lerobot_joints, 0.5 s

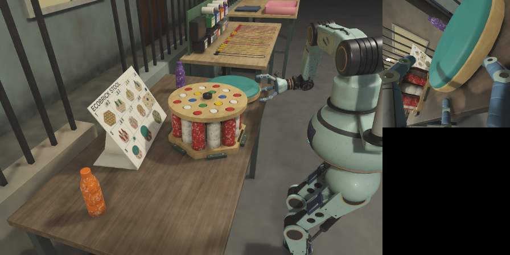R joints 74 85 70 87 88 24, 338 -453 46, 94 31 -15, -15 -2 -99, 131, tips 0 -74 147, 65 37 146, -63 37 147. Torso joints 298. Base. Camera 186 1024 724, 30 -79 -54, -94 -34 -4
{"j1.pos": 73.7, "j2.pos": 85.4, "j3.pos": 70.2, "j4.pos": 87.1, "j5.pos": 88.4, "j6.pos": 24.1, "grip.pos": 92, "thumb_x.pos": 0.0, "thumb_y.pos": -73.6, "thumb_z.pos": 146.5, "index_x.pos": 65.0, "index_y.pos": 36.5, "index_z.pos": 145.6, "middle_x.pos": -63.0, "middle_y.pos": 36.5, "middle_z.pos": 146.6, "t1.pos": 298.1, "forward.pos": 0.0, "left.pos": 0.0, "turn_left.pos": 0.0}

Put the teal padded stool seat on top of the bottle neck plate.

{"j1.pos": 73.3, "j2.pos": 84.6, "j3.pos": 74.4, "j4.pos": 91.1, "j5.pos": 90.4, "j6.pos": 12.3, "grip.pos": 93, "thumb_x.pos": 0.0, "thumb_y.pos": -73.3, "thumb_z.pos": 146.5, "index_x.pos": 60.9, "index_y.pos": 43.5, "index_z.pos": 146.8, "middle_x.pos": -63.2, "middle_y.pos": 36.7, "middle_z.pos": 146.5, "t1.pos": 298.2, "forward.pos": 0.1, "left.pos": 0.1, "turn_left.pos": 0.0}
